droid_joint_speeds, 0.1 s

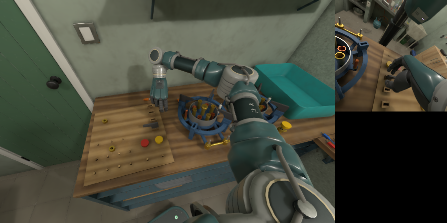R joints 85 44 -86 73 118 -110 -117, 509 -225 142, -2 -2 -100, -88 48 0, 24, tips 15 27 124, 24 66 126, 7 66 125, -10 41 64, -22 39 59. Torso joints 723. Base. Head -28 48. Camera 124 -41 582, 59 -31 -75, -47 -88 0

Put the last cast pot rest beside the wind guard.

[0.00, -0.28, -0.42, 0.20, -0.03, 0.31, -0.37, 0.75, 0.000, 0.000, 0.000, 0.000, 0.000, 0.000, 0.000, 0.000, 0.000, 0.000, 0.000, 0.000, 0.008, 0.002, 0.015, 0.012, 0.000, 0.000, 0.00, 0.00, 0.00]
